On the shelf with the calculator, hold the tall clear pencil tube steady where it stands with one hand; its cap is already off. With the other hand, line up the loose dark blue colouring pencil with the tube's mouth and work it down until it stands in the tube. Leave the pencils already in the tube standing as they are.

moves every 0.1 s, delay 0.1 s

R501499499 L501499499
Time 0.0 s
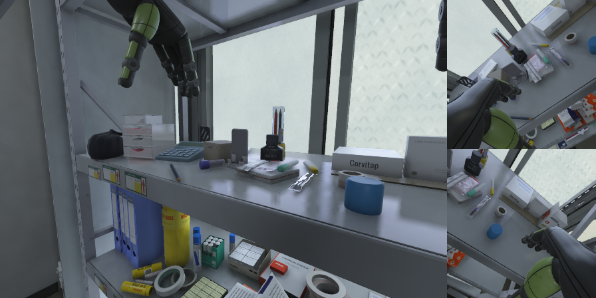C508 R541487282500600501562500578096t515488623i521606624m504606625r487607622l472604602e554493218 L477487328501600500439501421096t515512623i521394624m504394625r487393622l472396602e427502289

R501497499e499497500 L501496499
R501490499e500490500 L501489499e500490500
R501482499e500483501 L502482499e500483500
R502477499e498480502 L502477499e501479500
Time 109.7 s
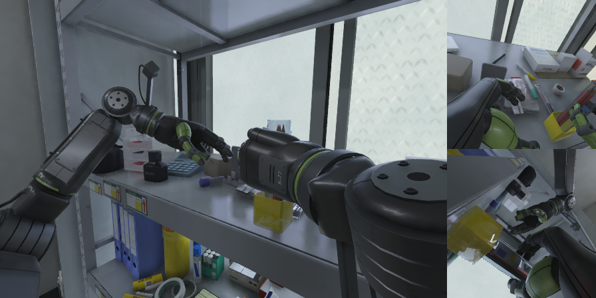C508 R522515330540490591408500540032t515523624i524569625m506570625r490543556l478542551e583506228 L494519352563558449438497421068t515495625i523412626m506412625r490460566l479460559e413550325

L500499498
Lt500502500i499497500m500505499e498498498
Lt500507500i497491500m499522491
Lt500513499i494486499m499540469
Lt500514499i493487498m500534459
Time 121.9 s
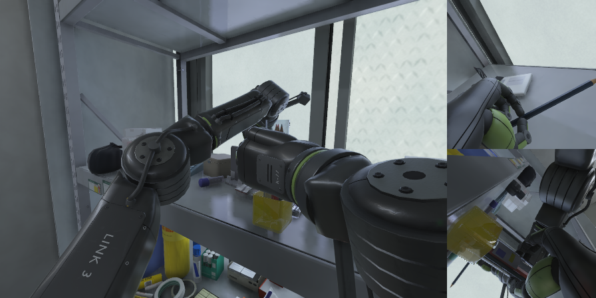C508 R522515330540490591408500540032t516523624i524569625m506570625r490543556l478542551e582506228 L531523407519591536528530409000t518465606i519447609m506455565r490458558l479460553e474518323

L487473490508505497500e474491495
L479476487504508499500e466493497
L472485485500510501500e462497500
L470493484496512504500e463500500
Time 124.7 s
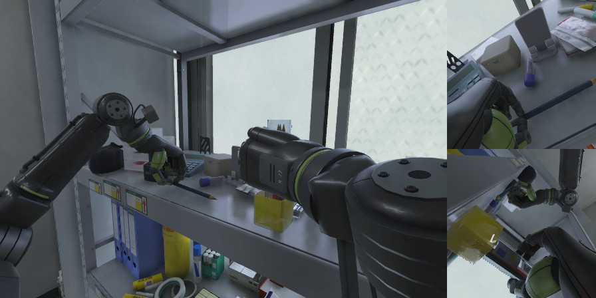C508 R522514330540490591408500540032t516523624i524569625m506570625r490543556l478542551e583506227 L468541371515599496440506420000t518465606i519447609m506455565r490458558l479460553e407550320

hold
L500500499
L500503499
L500504498
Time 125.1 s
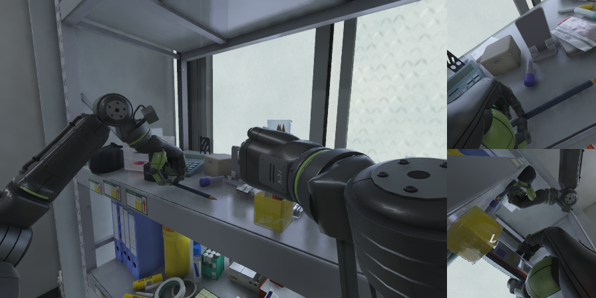C508 R522515330540490591408500540032t516523624i524569625m506570625r490543556l478542551e583506228 L468542371515599496440506420000t518465606i519447609m506455565r490458558l479460553e407550320

L500503498
L500503498
L501503499
L501503499
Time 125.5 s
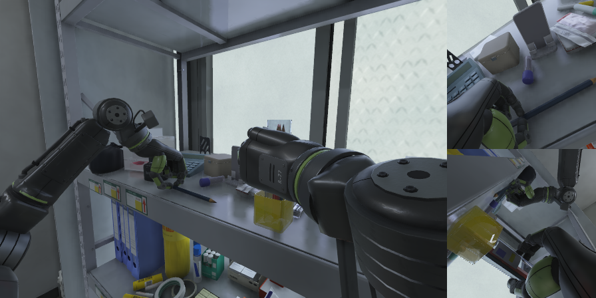C508 R522515330540490591408500540032t516523624i524569625m506570625r490543556l478542551e583506228 L468544371515599496440506420000t518465606i519447608m506455565r490458558l479460553e406551320

L500504498
L500504498
L500503498
L500498498
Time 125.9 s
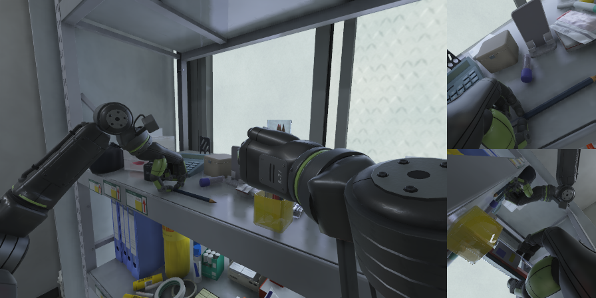C508 R522514330540490591408500540032t516523624i524569625m506570625r490543556l478542551e583506228 L468545372516599496440507420000t518465606i519447608m506455565r490458558l479460553e406553320

hold
hold
hold
hold
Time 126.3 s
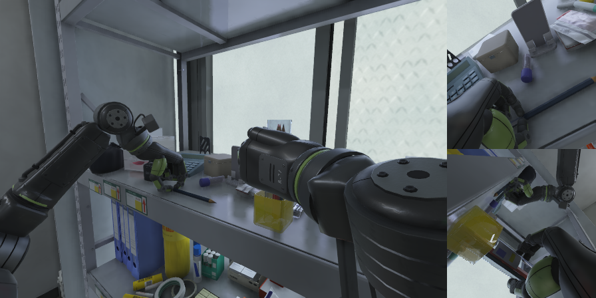C508 R522515330540490591408500540032t516523624i524569625m506570625r490543556l478542551e583506228 L468545371515599496440506420000t518465606i519447608m506455565r490458558l479460553e406553320

hold
Lt500498499i500503498
Lt500499500i500501500
L501497499t500502500i500498500
L501495498t500504500i500496500
L502490497501500501500t500506500i499491499m500500501r500500501l500500501
L505486494502500502500t500508501i499488499m500501505r500501504l500501502
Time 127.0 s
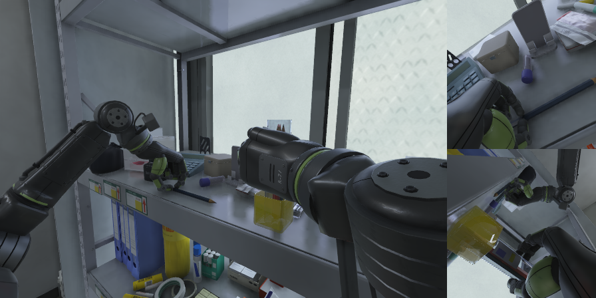C508 R522515330540490591408500540032t516523624i524569625m506570625r490543556l478542551e583506228 L468545372515599496440506420001t518467606i519445608m506455565r490458558l479460553e406552320

L514489487503500506500t500504500i499491500m500501507r500501504l501502503
L523495480504499510500r500501504l501502503
L531498475506499512500m500500504r500500504
L533499473507499513500r500500502l500500502
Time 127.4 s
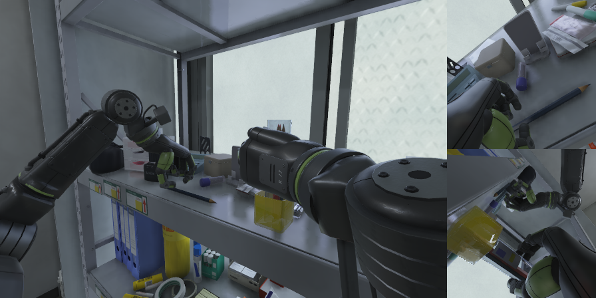C508 R522515330540490591408500540032t516523624i524569625m506570625r490543556l478542551e583506227 L474541367507600500440504420013t518473606i518433608m506457571r490460563l479461556e410547321

L531500475506499512500m500500502r500500502e515477501
L527500478505500511500l500500501e515477500
L520500482504500508500l500500501
L513500488503500505500l500500501
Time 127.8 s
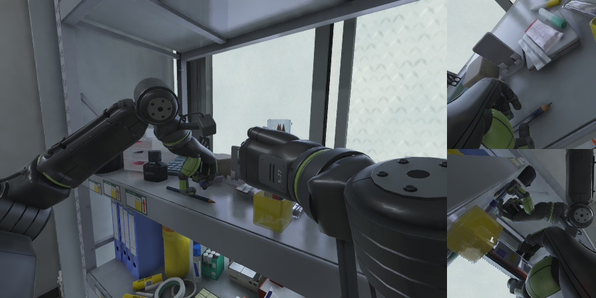C508 R522514330540490591408500540032t516523624i524569625m506570625r490543556l478542551e582506228 L486541357488599510441501419013t518473606i518433608m506457574r490460565l479462558e416537322

L506499494
L502499497500500501500l500499501
L500499498
hold
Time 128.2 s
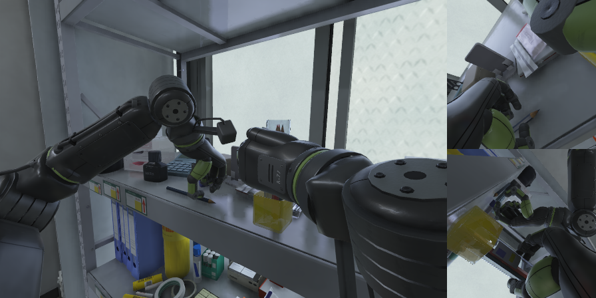C508 R522515330540490591408500540032t516523624i524569625m506570625r490543556l478542551e582506228 L489541355483598512441500419013t518473606i518433608m506457574r490460566l479461559e419534322

hold
hold
L501498499
hold
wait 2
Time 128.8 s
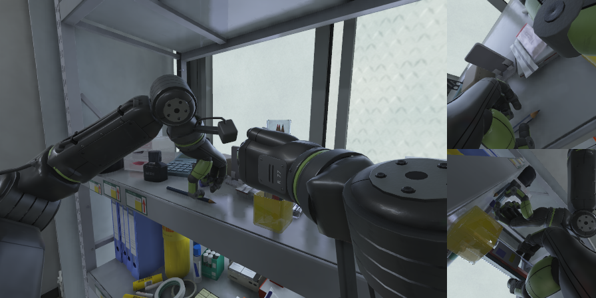C508 R522515330540490591408500540032t516523624i524569625m506570625r490543556l478542551e582506228 L489541355483598512441500419013t518473606i518433608m506457574r490460566l479461559e419533322

L500500498
L500502498
L500504498
L500505498501501499500
L500504498
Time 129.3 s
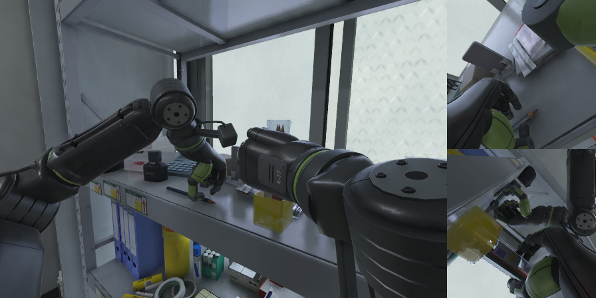C508 R522515330540490591408500540032t516523624i524569625m506570625r490543556l478542551e582506228 L489543355483598512441500419013t518473606i518433608m506457574r490460566l479461559e419534322

L500504498500500500500
L501504498
L501503498
L500503498
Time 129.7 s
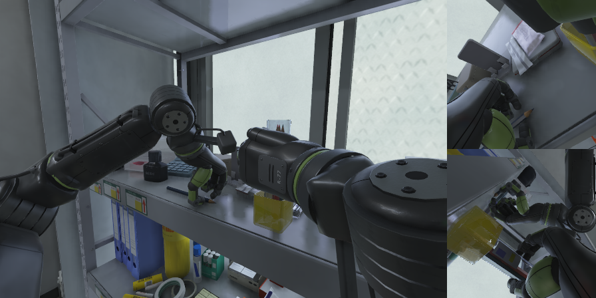C508 R522515330540490591408500540032t516523624i524569625m506570625r490543556l478542551e582506228 L490545355483598513441500420013t518473606i518433608m506457574r490460566l479461559e418536323

L500498498
hold
hold
hold
hold
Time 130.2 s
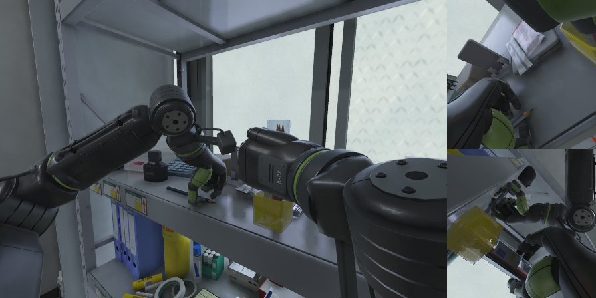C508 R522515330540490591408500540032t516523624i524569625m506570625r490543556l478542551e582506228 L490545355483598513441500420013t518473606i518433608m506457574r490460566l479461559e418536323

hold
Lt500495500i500505500
hold
Li501505500
Li501505500
Lt500499500i501505500
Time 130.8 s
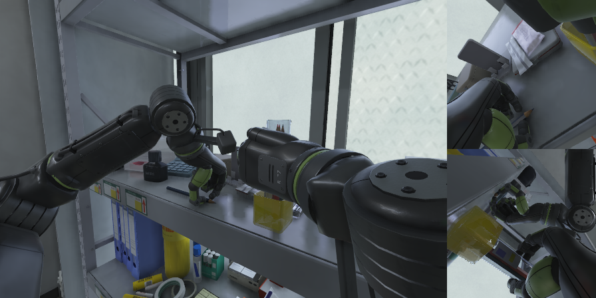C508 R522515330540490591408500540032t516523624i524569625m506570625r490543556l478542551e582506228 L490545355483598513441500420005t518468606i518438608m506457574r490460566l479461559e418536323

Lt500498500i500505500
Lt500497500i500505500
Lt500497500i501505500
Lt500497500i501505499
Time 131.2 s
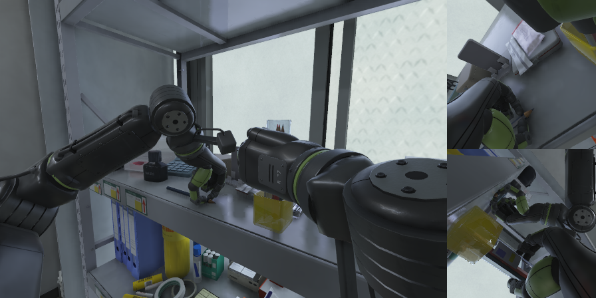C508 R522515330540490591408500540032t516523624i524569625m506570625r490543556l478542551e582506228 L490545355483598513441500420000t518465606i519445608m506457574r490460566l479461559e418536323

Lt500501499i500501499
L500500498t500499498i500503498m500500499r500500499l500500499
Lt500497498m500500497r500500497l501500497
L500500499
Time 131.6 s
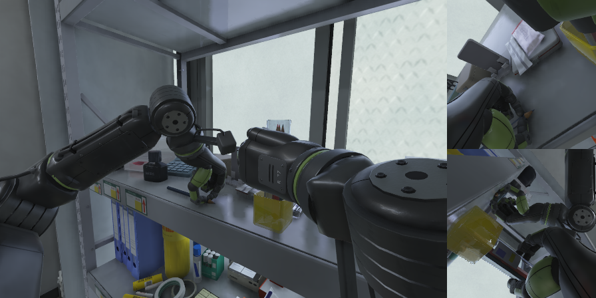C508 R522515330540490591408500540032t516523624i524569625m506570625r490543556l478542551e582506228 L489545355483598513441500420000t518466606i519446608m506457574r490460565l479461559e418536323

Lm500500497r500500497l501500497
Lm500500497r500500497
Lm500500497l500499498
L500501498m500500497r499499498
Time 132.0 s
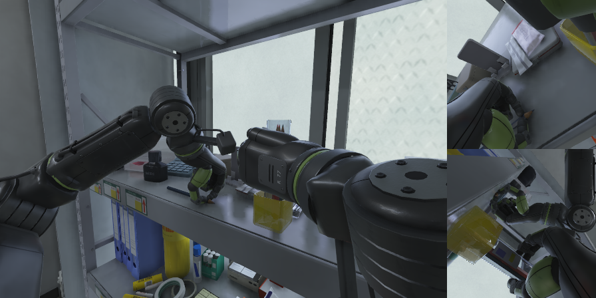C508 R522515330540490591408500540032t516523624i524569625m506570625r490543556l478542551e582506228 L489545355484598513441501420000t518465606i519446608m507456569r491460561l479460555e418536323

Li501503499l500499499
L500500498m500499498r500499499l500499499
Lr500499498
Lm500500499l500500499
hold
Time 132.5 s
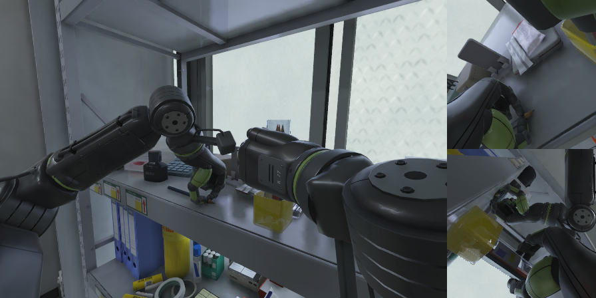C508 R522515330540490591408500540032t516523624i524569625m506570625r490543556l478542551e582506228 L489545355484598513441501419000t518465606i519446608m507455566r490459559l479459554e418536323

hold
Rt502511498i499494499 L501493498
L501486498
L501482497500500499500t501496498i500504498m500500499
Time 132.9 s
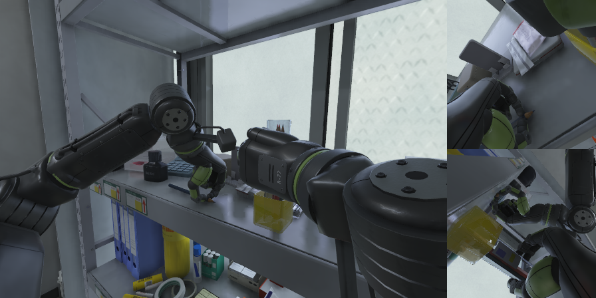C508 R522515330540490591408500540032t516523624i524569625m506570625r490543556l478542551e582506228 L490543355483598513441500420000t517465606i519446608m507456566r490458558l478459553e418536323

L502480496500499497500t501497499i500503499m499500500
L503478495499498493500m500500501r500500501l500500501
L504478493498496490500m500500502r500500502
L505476491497495487500
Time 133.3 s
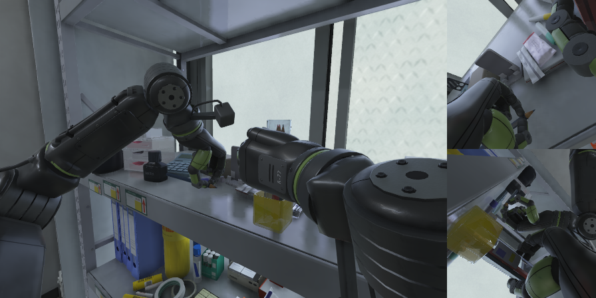C508 R522515330540490591408500540032t516523624i524569625m506570625r490543556l478542551e582506228 L491535354491599511443504418000t518465606i519447609m506456566r490459559l478459554e420533322

L506473490496494485500
L506472490496494484500e498494495
L507472490497494484500e497495494
L507473489496494483500e498496496
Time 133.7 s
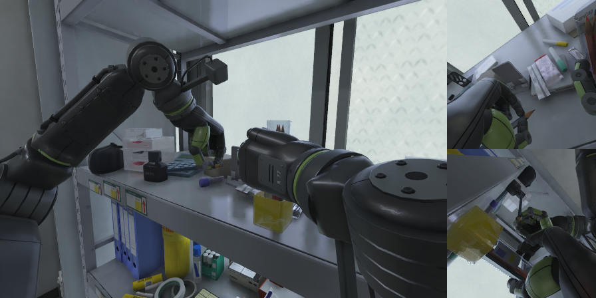C508 R522515330540490591408500540032t516523624i524569625m506570625r490543556l478542551e582506228 L494524350513599505452511413000t518465606i519447609m506456567r490459560l478459554e420530321

L506473489496495483500
L506472490496495484500e502499501
L506472490496494484500e504499502
L507473490496494484500
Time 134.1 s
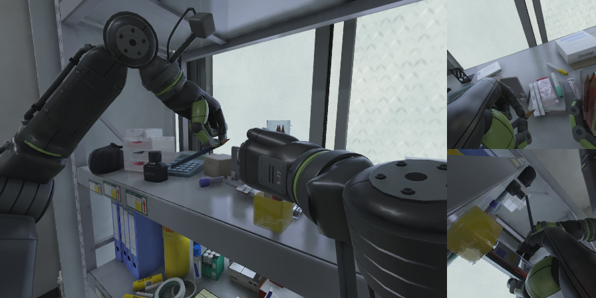C508 R522515330540490591408500540032t516523624i524569625m506570625r490543556l478542551e582506228 L498512346537593501463516409000t518465606i519447609m506456567r490459560l478459554e420529320

L507472489496494484500
L506472488496495484500e504498501
L507473489496495484500
L507473490495495484500
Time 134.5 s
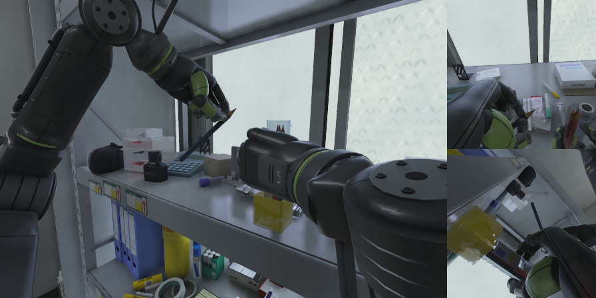C508 R522515330540490591408500540032t516523624i524569625m506570625r490543556l478542551e582506228 L501500342559581500475518405000t518465606i519447609m506456567r490459560l478459554e422527320

L507473489496495484500
L508473489496494484500e505497501
L508473489495494484500e507497502
L509473489495495483500
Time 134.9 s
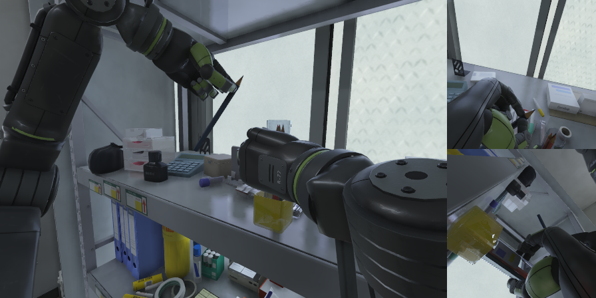C508 R522515330540490591408500540032t516523624i524569625m506570625r490543556l478542551e582506228 L505487338577564501488516402000t518465606i519447609m506456567r490459560l478459554e424525319

L509473489496495483500
L510474489496495484500
L512475489496496484500e511495502
L515476489495496483500e512496503
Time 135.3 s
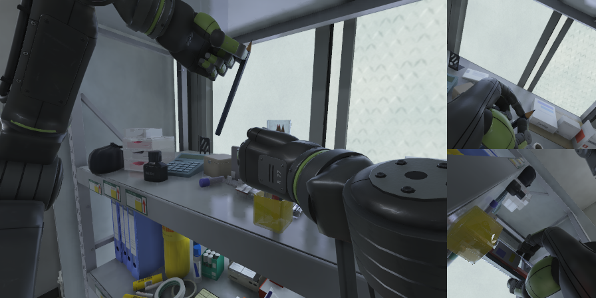C508 R522515330540490591408500540032t516523624i524569625m506570625r490543556l478542551e582506228 L510475334590543503499510401000t518465606i519447609m506456567r490459560l478459554e426522319

L517479490495496484500
L519481490496497485500
L519484491496497486500
L515488492497498489500
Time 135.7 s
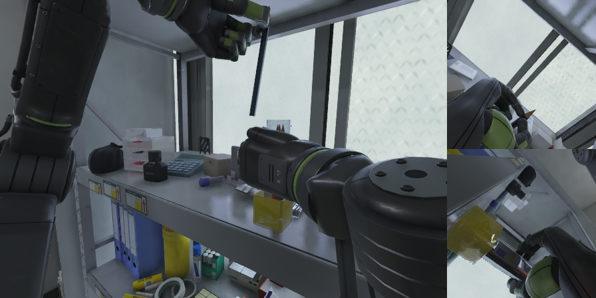C508 R522514330540490591408500540032t516523624i524569625m506570625r490543556l478542551e582506228 L518465331598520506506503400000t518465606i519447609m506456567r490459560l478459554e432520319

L510492494499499492500
L505495496
L501498498500500499500
L500499498
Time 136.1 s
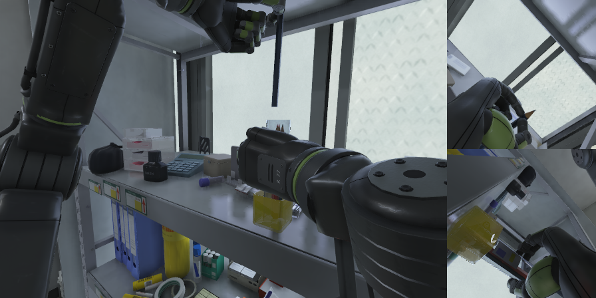C508 R522515330540490591408500540032t516523624i524569625m506570625r490543556l478542551e582506228 L522462330599511507507500400000t518465606i519447609m506456567r490459560l478459554e434518319

hold
hold
hold
L501502500499499499500
L502505501498499498500
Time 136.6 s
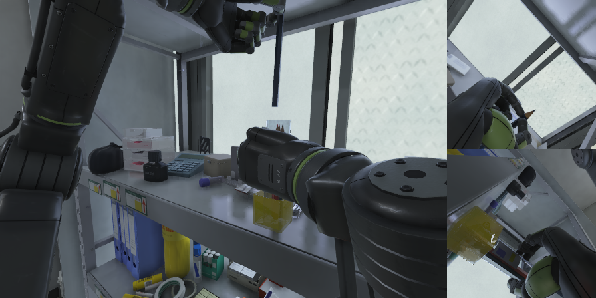C508 R522515330540490591408500540032t516523624i524569625m506570625r490543556l478542551e582506228 L522462330599511507507500400000t518465606i519447609m506456567r490459560l478459554e434518319

L502507501
L501507499
Rt500511498m499497500 L500507498
L500507497
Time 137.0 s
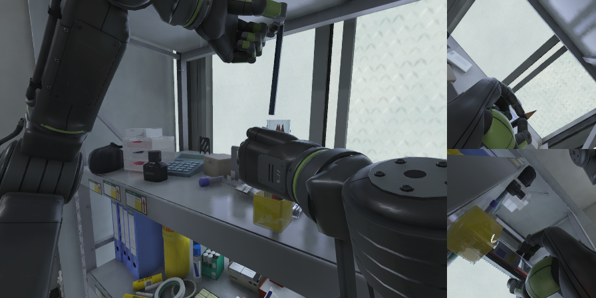C508 R522515330540490591408500540032t516523624i524569625m506570625r490543556l478542551e582506228 L522466331599509508508498400000t518465606i519447609m506456567r490459560l478459554e433520321

L500508497
L500508497
L501510498
L501512499
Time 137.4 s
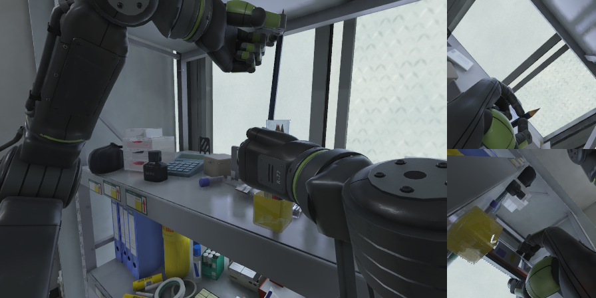C508 R522515330540490591408500540032t515523624i524569626m506571625r490543556l478542551e582506228 L522470330599509508508498400000t519465606i519447609m506456567r490459560l478459554e432522322

L501513498
L500512498e492506501
L500507498
L500502497
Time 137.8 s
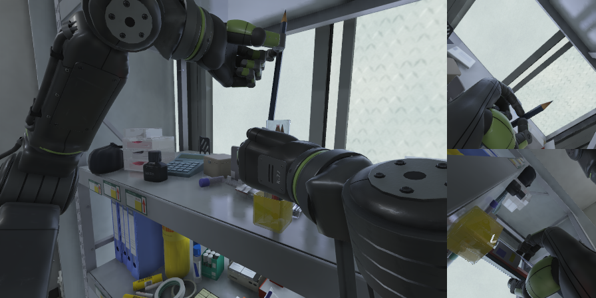C508 R522515330540490591408500540032t515523624i524569626m506571625r490543556l478542551e582506228 L522475331599509508508498400000t519465606i519447609m506456567r490459560l478459554e429525323

hold
hold
L499493498
Rt502510498m500496498 L497487498
L495484498t500498499i501503497m500500501l501501501
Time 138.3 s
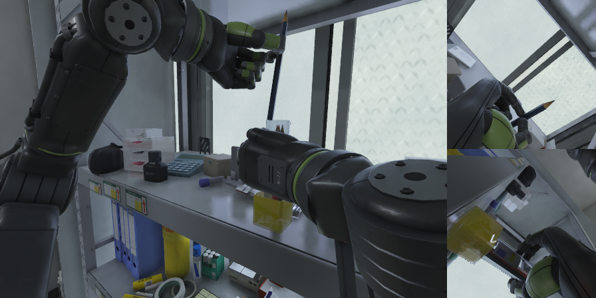C508 R522515330540490591408500540032t515523624i524569626m506571625r490543556l478542551e582506228 L522475331599509508508498400000t518465606i519447609m506456567r490459560l478459554e429525323

L494486498501500502500
L491494501502501506500
L488503504503503509500
L484511508504504512500
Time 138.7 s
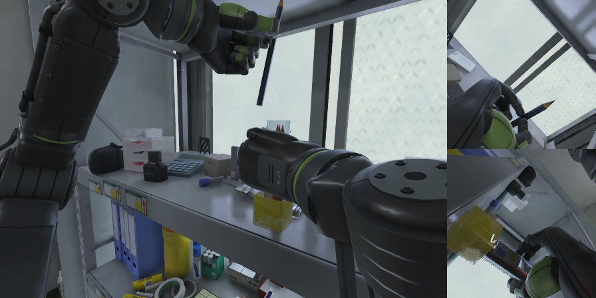C508 R522515330540490591408500540032t516523624i524569626m506570625r490543556l478542551e582506228 L519471331599514507507500400000t518465606i520447608m506456568r490459560l479460555e430523322

L483517509505504514500
L484519510505505516500
L486520509505506516500
L488522508505506516500
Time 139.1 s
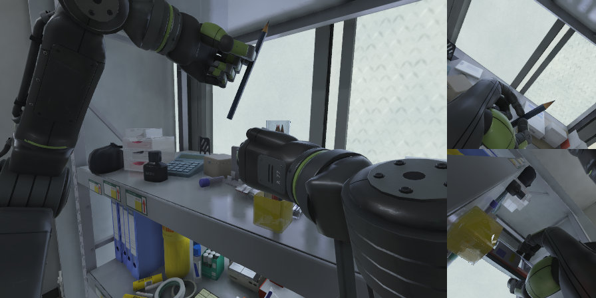C508 R522515330540490591408500540032t516523624i524569626m506570625r490543556l478542551e582506228 L512478336594534502500507400000t518465606i520447608m506456568r490459560l479460555e426528322

L488523508505506516500e492508500
L488523509505506516500e492507500
L488523509505506516500
L489523509505506516500
